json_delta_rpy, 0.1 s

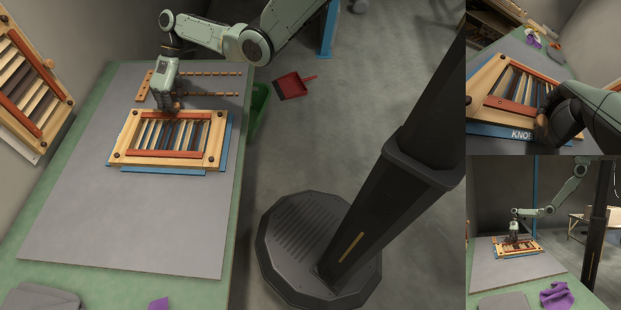R 579 195 76, -2 2 -100, -33 94 2, 22, tips 19 35 148, 31 76 150, 8 76 150, -13 49 78. Base. Camera -122 488 746, 48 -34 -81, -68 -72 -10

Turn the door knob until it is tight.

{"arm": {"position": {"x": -0.6, "y": 0.1, "z": 0.3}, "rotation": {"roll": 0.0, "pitch": -0.1, "yaw": -9.0}, "grip": 0.06, "index": {"index_x": -0.2, "index_y": -1.2, "index_z": -0.2}, "ring": {"ring_x": 0.0, "ring_y": -0.2, "ring_z": -1.2}}}
